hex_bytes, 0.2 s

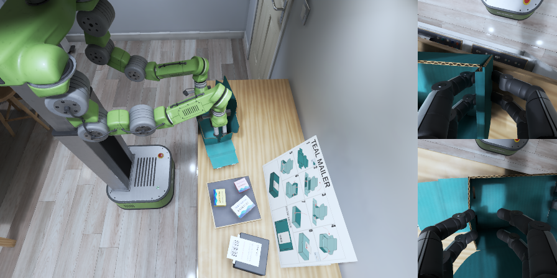R 35 919 603, 0 100 8, -25 -8 97, 32, tips 18 -25 146, 18 22 147, -18 23 147, -18 -23 146. L -36 994 775, 5 97 -22, -25 22 94, 4, tips 18 11 144, 18 -9 142, -18 -9 143, -18 11 143. Base. Camera 1867, 0 86 51, 100 1 0

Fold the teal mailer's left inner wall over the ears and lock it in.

7B88C17CE69B7AE7FDBF57FF80F801800800800800800800800800800800800800800800800FFF800800800800800800800800800800800800800800800
